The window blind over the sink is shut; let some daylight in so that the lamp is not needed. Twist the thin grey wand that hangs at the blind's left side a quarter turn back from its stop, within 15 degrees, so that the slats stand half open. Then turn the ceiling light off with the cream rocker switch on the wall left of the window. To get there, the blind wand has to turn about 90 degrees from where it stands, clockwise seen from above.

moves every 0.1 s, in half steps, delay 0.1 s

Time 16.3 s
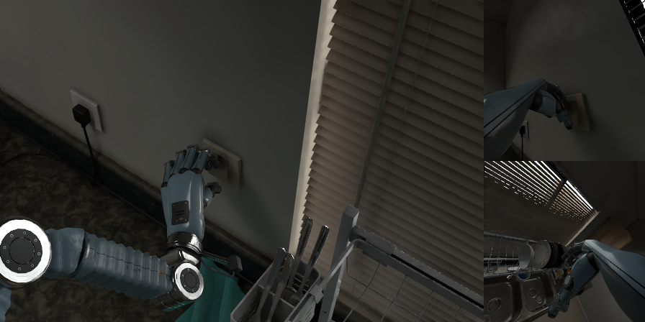C548 R503598261500600500599500516108t516523626i525655627m507655627r489656622l472656603e443612216 L487732443540564566522563426028t516433626i525389628m507389627r489388623l472385606e421681367

L460490446t501524501i500471499m500474500r500473500l500472500e463472506
L452488438t500530501i499468499m500467500r500469500l499464495e460470505
L452488436t500529499i499474499m500474500r500471499l500475495e460476505
L455490439t500521499m500482500l500488495
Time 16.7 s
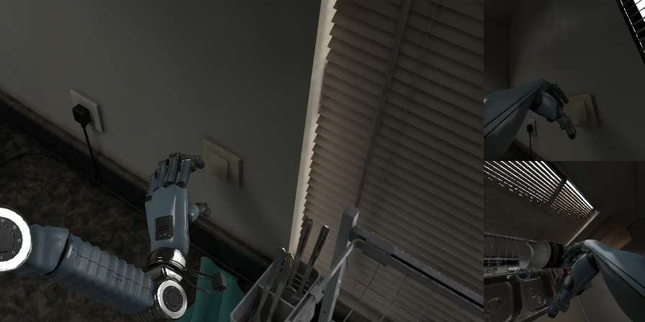C548 R503598261500600500599500516108t516523626i525655627m507655627r489656622l472656603e443612216 L478730431540564566522563425088t516460628i525355628m507357628r489356624l471347604e413676368

L464492448i500494500l501500501
L470494458t500506498
L479496472t500503499l500501501
L488496483m500500499
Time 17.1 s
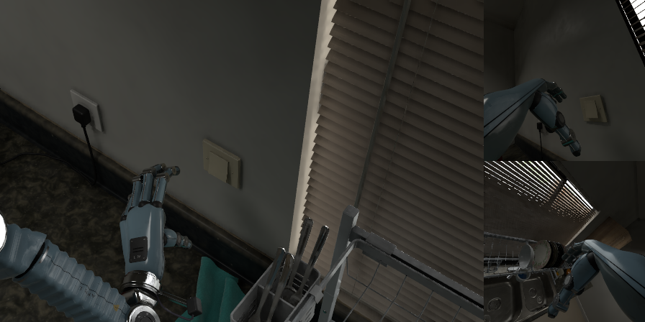C548 R504598261500600500599500516108t516523626i525655627m507655627r489656622l472656603e443612216 L471728420540564566522563425108t516477626i525345627m507345628r489344622l472345603e408674368

hold
hold
hold
L499500498
